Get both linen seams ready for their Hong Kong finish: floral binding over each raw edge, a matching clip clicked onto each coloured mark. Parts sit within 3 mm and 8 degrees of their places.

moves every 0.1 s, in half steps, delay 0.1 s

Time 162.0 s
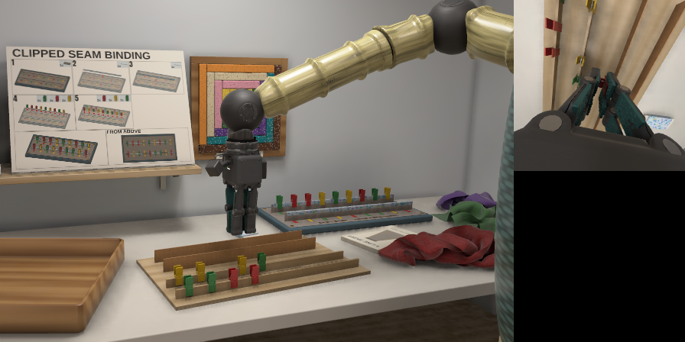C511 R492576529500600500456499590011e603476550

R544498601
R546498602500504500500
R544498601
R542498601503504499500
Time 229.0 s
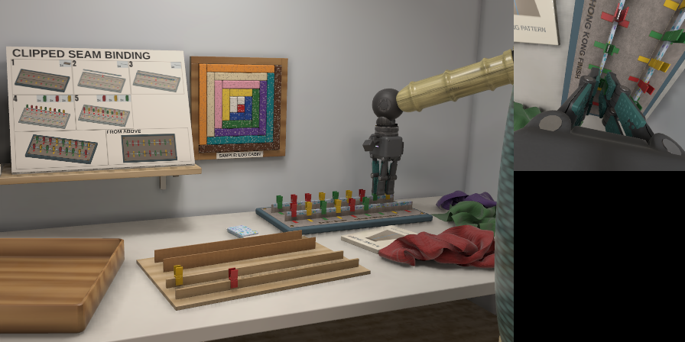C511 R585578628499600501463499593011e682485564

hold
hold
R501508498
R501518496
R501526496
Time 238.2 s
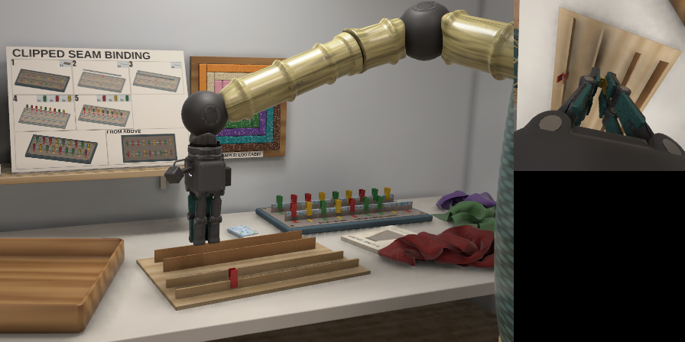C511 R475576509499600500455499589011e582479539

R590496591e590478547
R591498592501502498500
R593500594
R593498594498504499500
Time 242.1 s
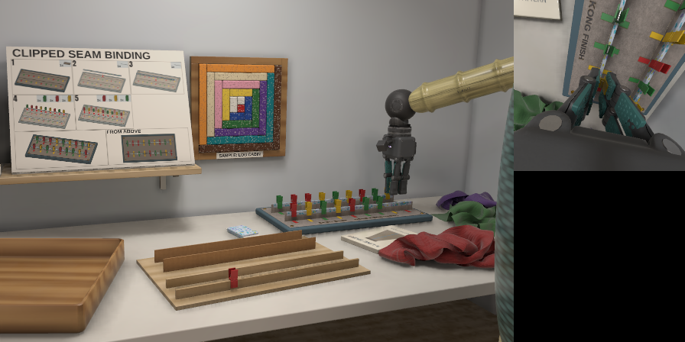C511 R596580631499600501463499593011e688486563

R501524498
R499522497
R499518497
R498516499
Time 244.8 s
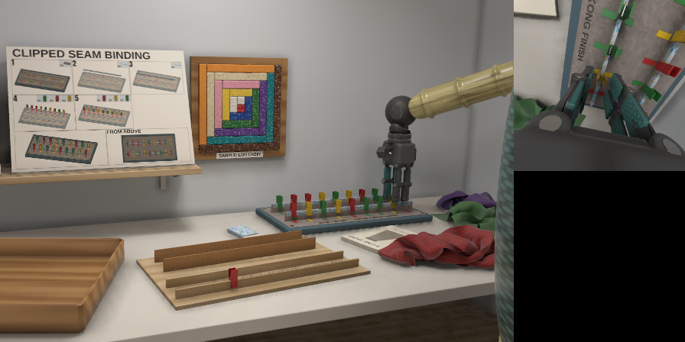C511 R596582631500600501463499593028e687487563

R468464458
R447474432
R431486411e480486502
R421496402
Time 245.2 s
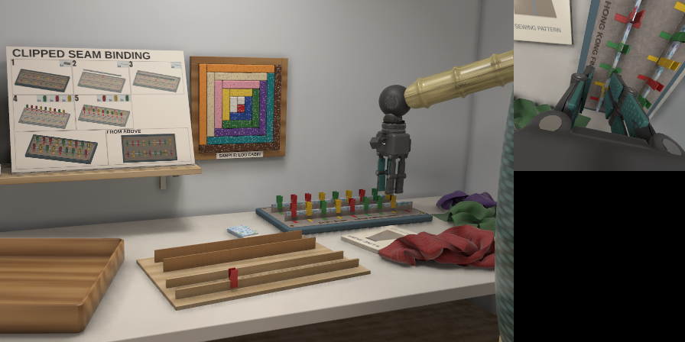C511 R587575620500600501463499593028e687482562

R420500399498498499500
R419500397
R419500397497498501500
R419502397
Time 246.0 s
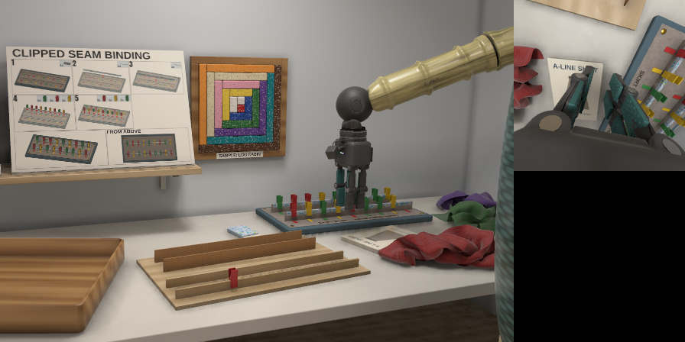C511 R553576576500600501460499592028e666475563

R418500399497498501500
R421502397497496501500
R421502397
R421502397500498500500e413496488
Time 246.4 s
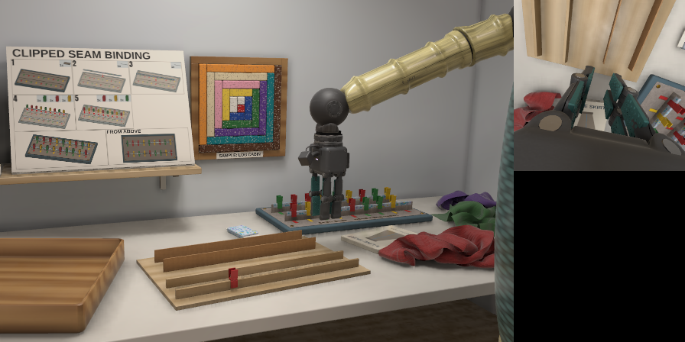C511 R535576554500600501458499591028e648472562

R418500399500496500500e408500484
R418502399
R419502397499498502500
R421500397499498502500
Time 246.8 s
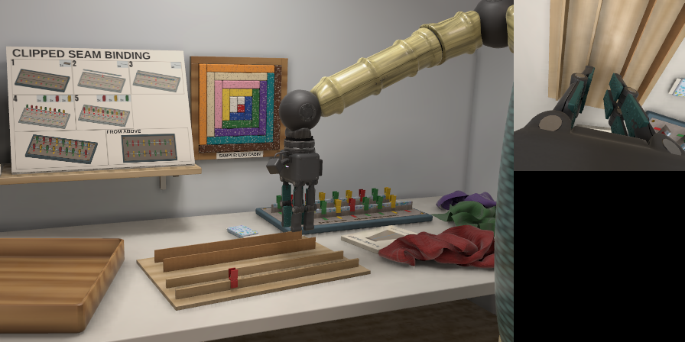C511 R518577532500600501457499590028e627471558

R421500397
R421502397499498502500
R422504400
R431510411499498502500
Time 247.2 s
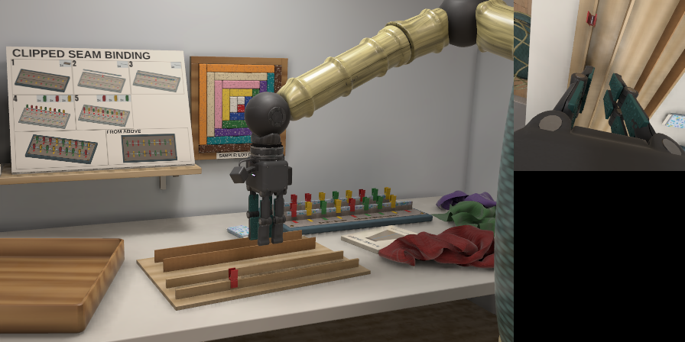C511 R500577510500600501455499590028e606471551

R443518426
R463524452
R480526477
R494516494
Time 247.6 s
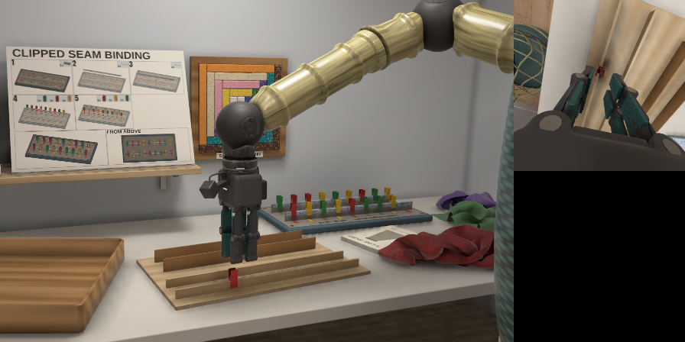C511 R490581496500600500455499589028e590474543

R499506497
R502500501
hold
hold
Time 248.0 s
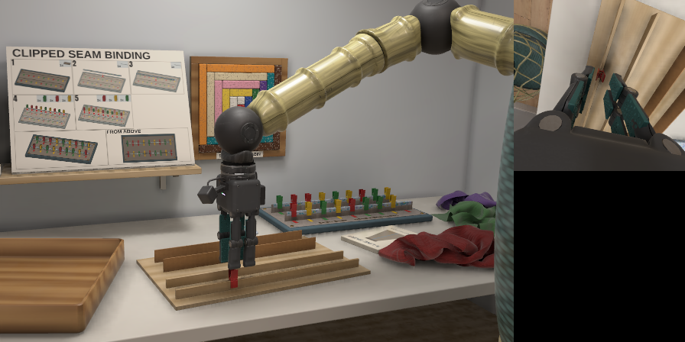C511 R489583495499600500455499589028e589476542

hold
hold
R502500501
hold
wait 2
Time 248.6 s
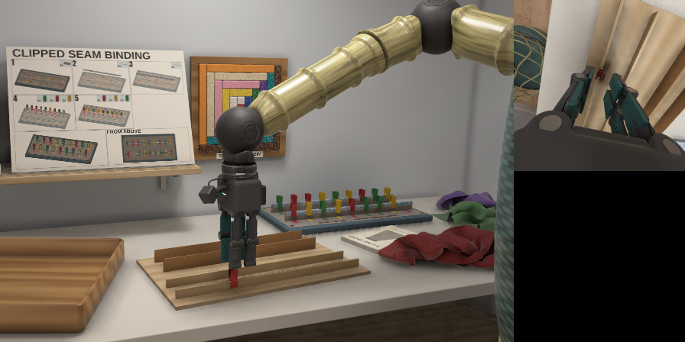C511 R490583496499600500455499589028e589476543

R499508497
R499518496
R501528498
R500534500
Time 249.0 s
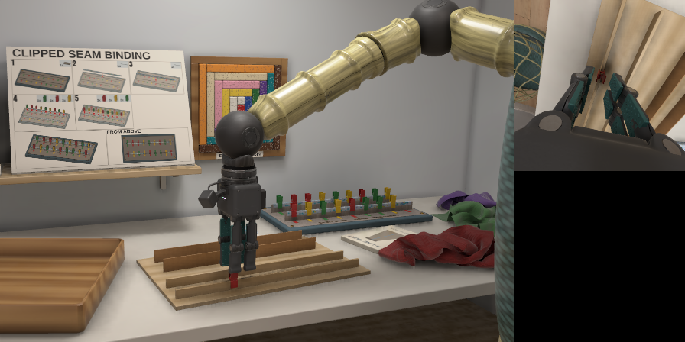C511 R490585495499600500455499589028e588477542

R500534500
R500530500
R500520500
R501512498500500500472
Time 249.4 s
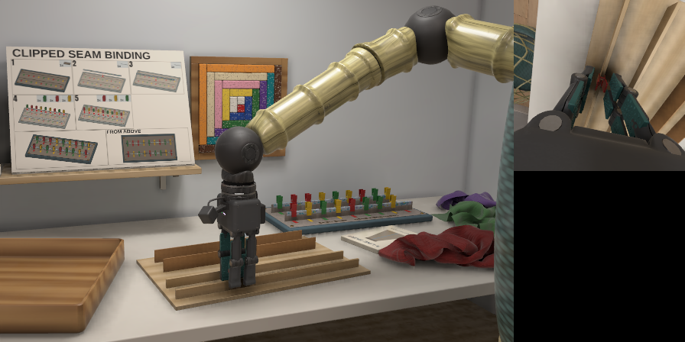C511 R490592495499600500455500589028e587481543

hold
hold
R500500500
R500498500
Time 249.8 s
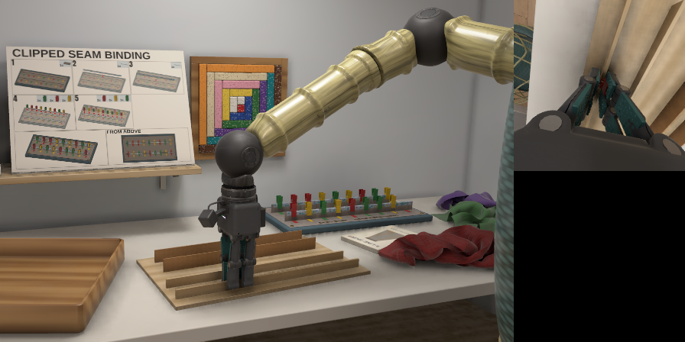C511 R490593495499600500455500589011e586482542

R500490500
R500476500
R500460500
R503448503
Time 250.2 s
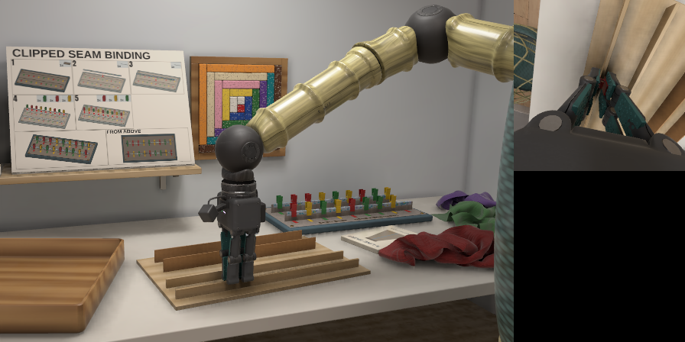C511 R490590495499600500455500589011e587480543

R518440523
R538440544
R562454574
R578474594
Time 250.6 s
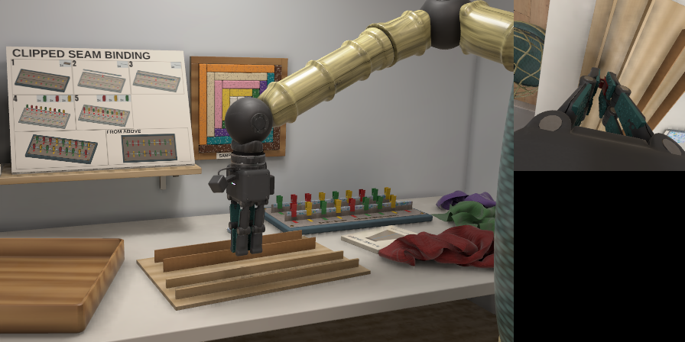C511 R495577502499600500455499589011e595473545

R586490603499502497500
R586498603
R586498603501502498500
R587498605
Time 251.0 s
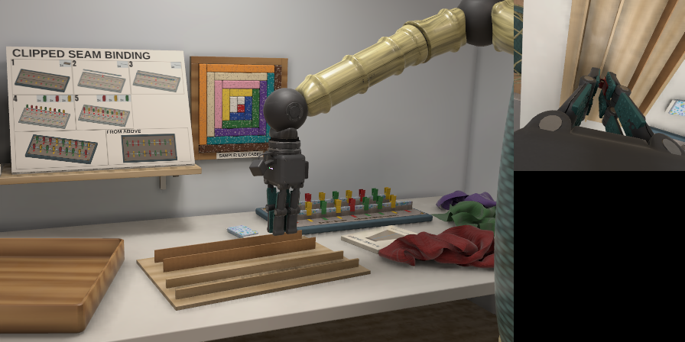C511 R516575527499600500456500590011e622471557

R587498605501502498500
R588500603501504498500
R586500603
R586498603
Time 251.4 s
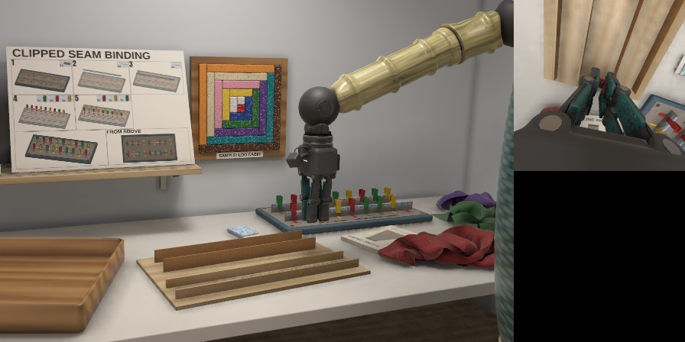C511 R532575547499600500457500590011e640471561

R586498603502502501500
R586498603502504501500
R586498603501504498500
R585498605
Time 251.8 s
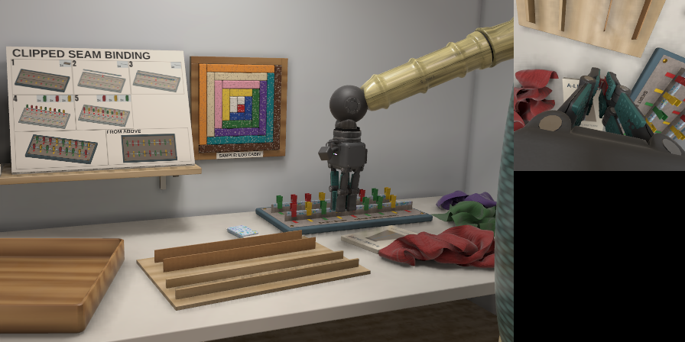C511 R551575569499600500459499591011e661473563

R583498604501502498500
R586500603
R586500603502502501500e565522496
R584498602502504501500e561522495
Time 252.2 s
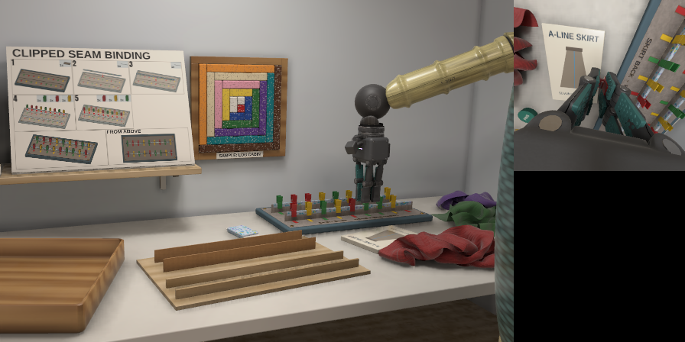C511 R572575595499600500460500592011e681477562

R585498605e551516494
R586498603e544516494
R586498603503502499500e537520496
R582500601
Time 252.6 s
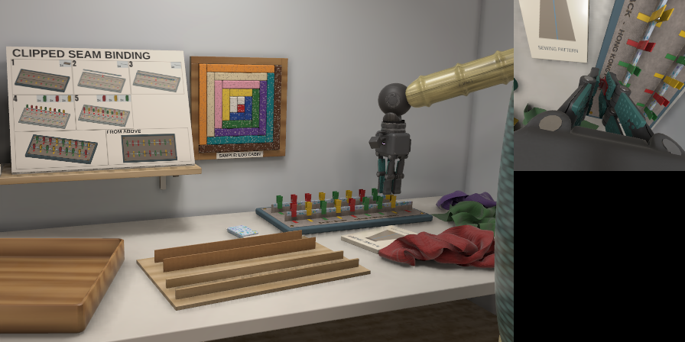C511 R591574617499600500462499593011e691481561

R574504593
R564510579
R543516553
R523520527
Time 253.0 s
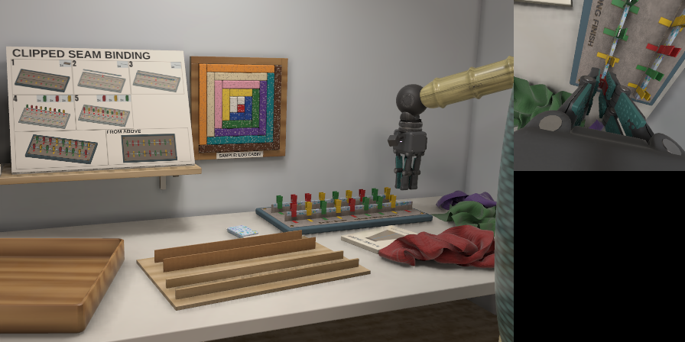C511 R604576633499600500463499593011e694485561

R507514511
R499504502
hold
hold
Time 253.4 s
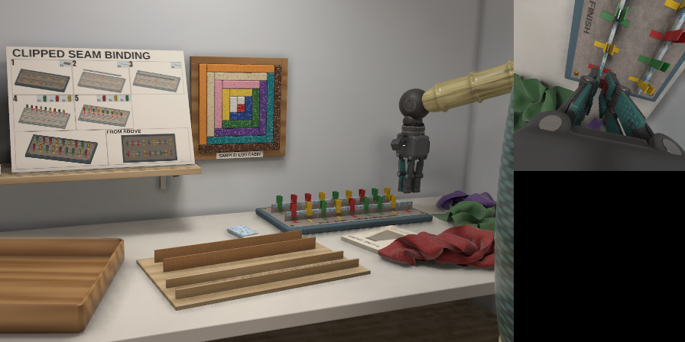C511 R606578636499600501463499593011e694486561

hold
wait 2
R497498497
hold
hold
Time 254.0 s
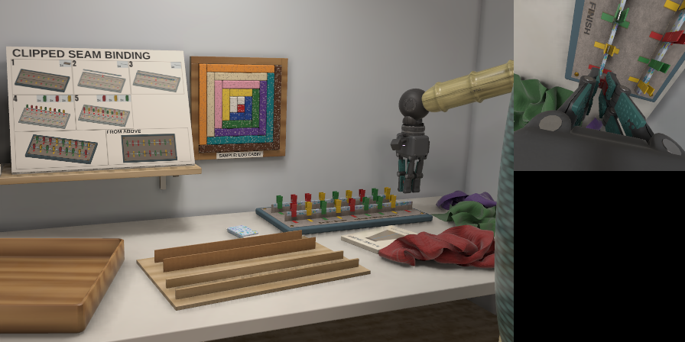C511 R606578636499600501463499593011e694486561

hold
R500508500
R501518498498502499500
R499524497
R498524499
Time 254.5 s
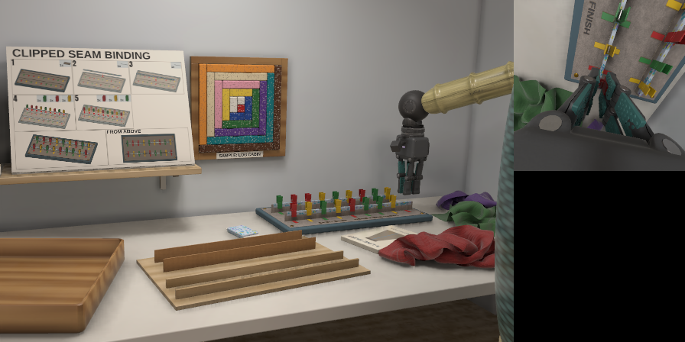C511 R606580635500600501463499593011e694487561

R500522500
R501518498
R501516498
R500516500
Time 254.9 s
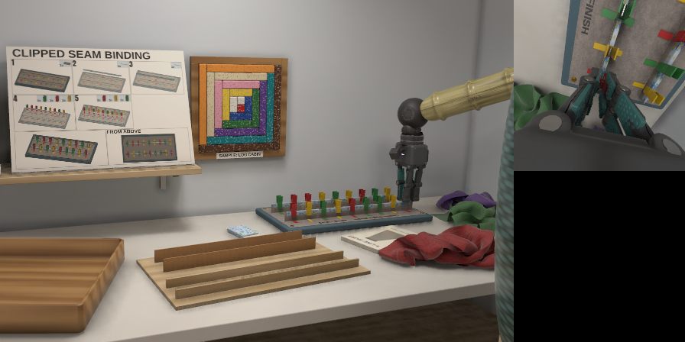C511 R606586635500600500463500593011e693490562

R500516500
R498516499
R499516497
R499520497
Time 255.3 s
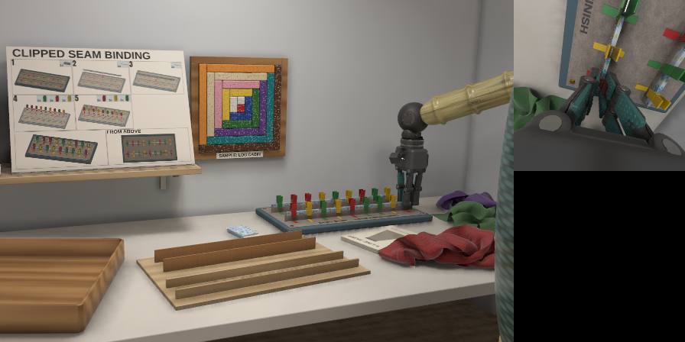C511 R606588636499600500463499593011e693491562

R501522498
hold
R498520499
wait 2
R498514499
R498506499
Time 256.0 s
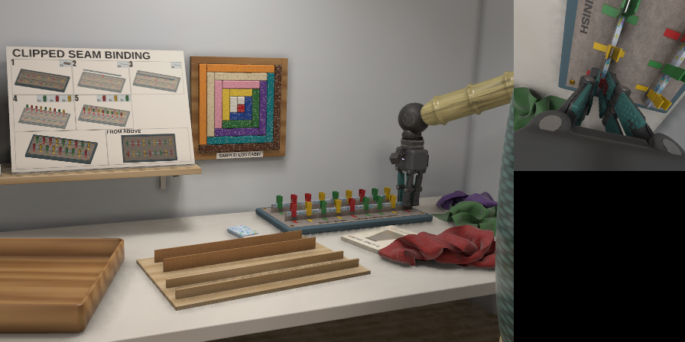C511 R606588635499600501463499593011e693491562

R498502499
R500498500501500498517
hold
hold
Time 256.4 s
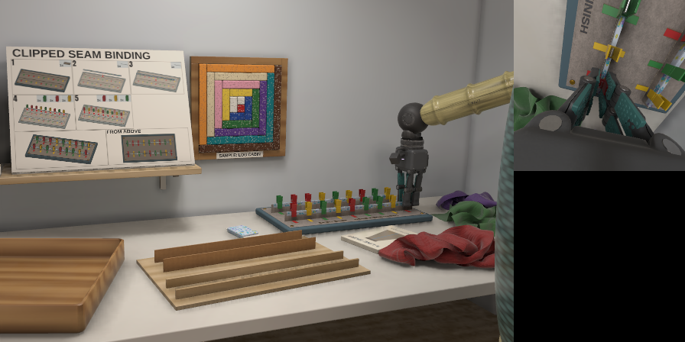C511 R606588635500600500463500593012e693490562

hold
R499496497
R499488497
R498476499
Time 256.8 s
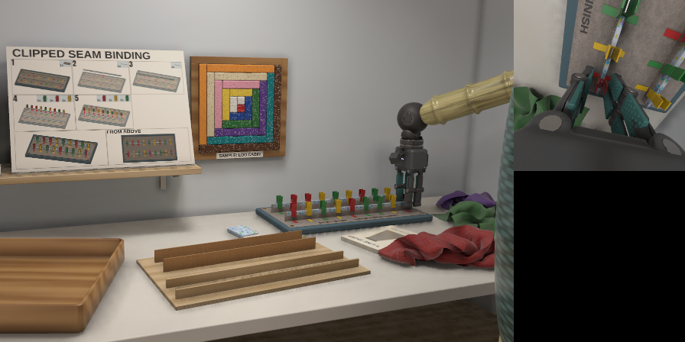C511 R606588635500600501463500593028e692490562

R500462500
R500452500
R498442499
R499432496500500500528
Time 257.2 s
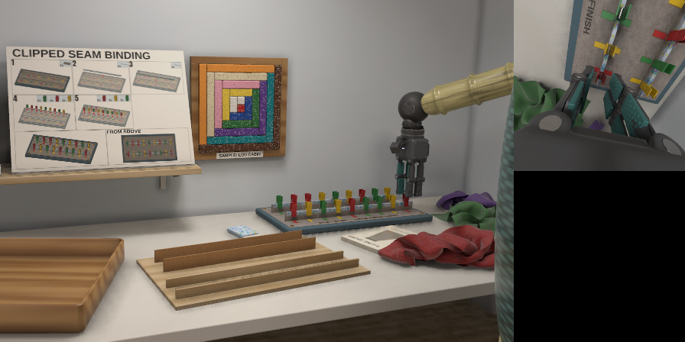C511 R606579636500600501463499593028e694487561

R501416485
R501408471500500500540
R500416456500500500540
R501432446500500500540
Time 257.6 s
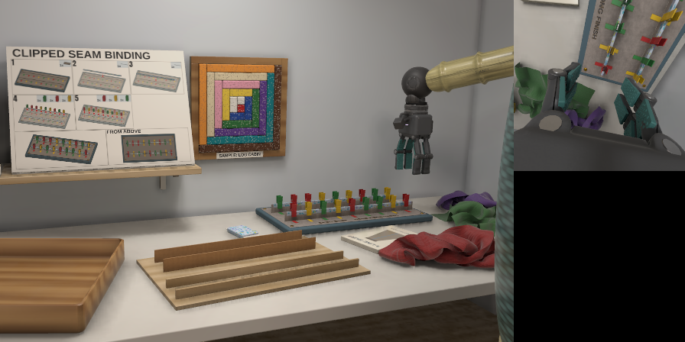C511 R606561631500600501463499593076e698479558

R503454454498500499529
R501472471
R500488487
hold
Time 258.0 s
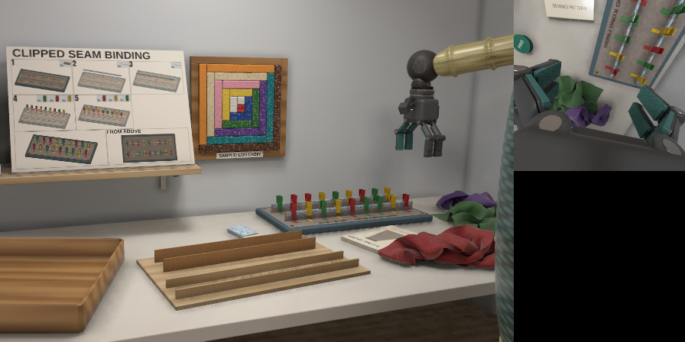C511 R607552623500600501463499593112e704474555

hold
hold
hold
hold
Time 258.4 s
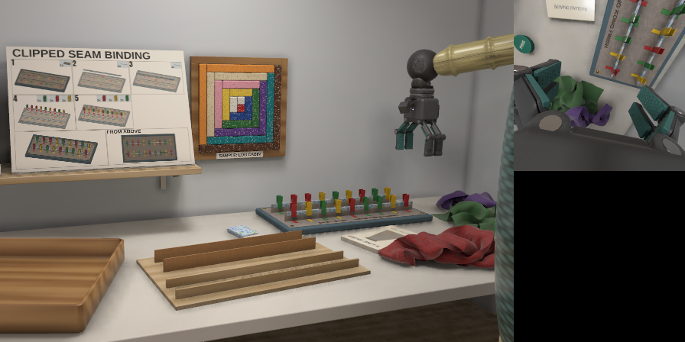C511 R607552623500600501463499593112e704474555

hold
hold
hold
hold
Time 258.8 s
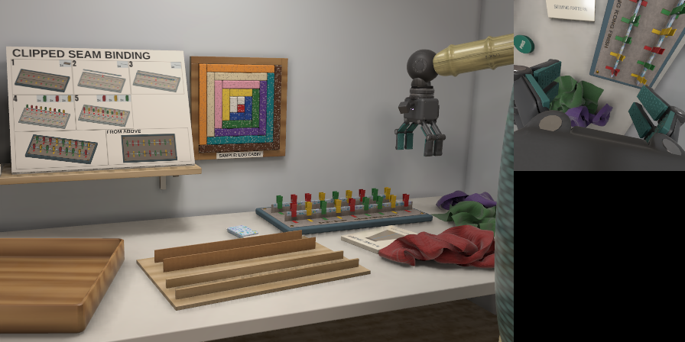C511 R607552623500600500463499593112e704474555

done
